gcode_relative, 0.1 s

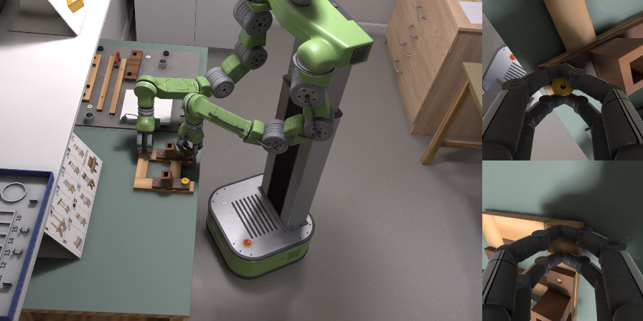R 540 -100 32, 18 37 -91, -40 -82 -41, 0, tips 18 -9 145, 18 4 144, -18 5 144, -18 -7 146. L 396 -19 50, 7 -4 -100, 58 -81 8, 0, tips 20 2 145, 18 -5 146, -18 -1 144, -18 5 146. Base. Camera 945 1208 1579, -36 -55 -76, -89 44 10

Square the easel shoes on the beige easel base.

T1 G91 G1 X0.0 Y0.0 Z0.0 A0.0 B0.0 C0.0 S0.5
T2 G91 G1 X0.0 Y0.0 Z0.0 A0.9 B-0.5 C-10.5 S0.0
